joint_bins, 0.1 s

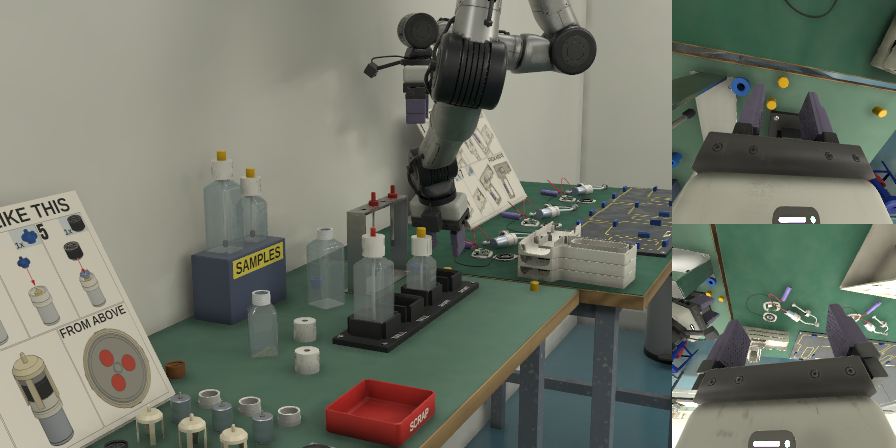R joints -29 10 -15 134 2 -104 18, 196 -193 282, 0 0 -100, 0 -100 0, 94. L joints 6 27 -82 88 26 -47 -41, 129 54 64, -12 -32 -94, -94 34 0, 44. Torso joints 669. Base. Camera 65 1759 479, 15 -96 -21, -99 -15 -2

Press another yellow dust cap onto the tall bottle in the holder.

128 128 128 128 128 128 128 255 128 123 127 118 129 133 126 78 128 128 128 128
